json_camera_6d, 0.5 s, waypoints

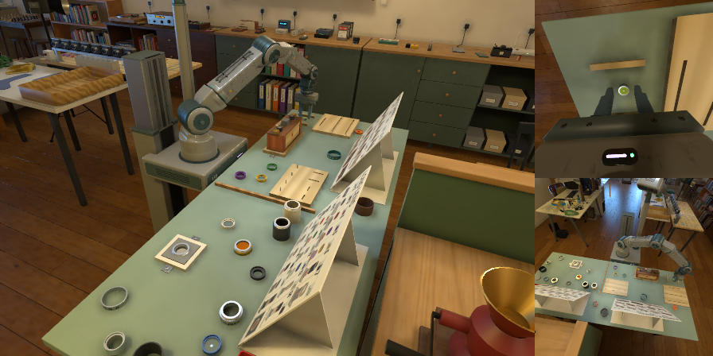R 194 -325 1716, -2 84 55, 91 24 -34, 37. Base. Camera 680, 2 -84 -54
{"arm": {"position": [0.194, -0.325, 1.716], "rotation": [0.420, -0.488, 0.765, 0.907, 0.244, -0.342], "gripper": 0.037}, "base": [0.000, 0.000, 0.000]}

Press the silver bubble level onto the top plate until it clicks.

{"arm": {"position": [0.195, -0.318, 1.721], "rotation": [0.420, -0.489, 0.764, 0.907, 0.244, -0.342], "gripper": 0.037}, "base": [0.000, 0.000, 0.000]}
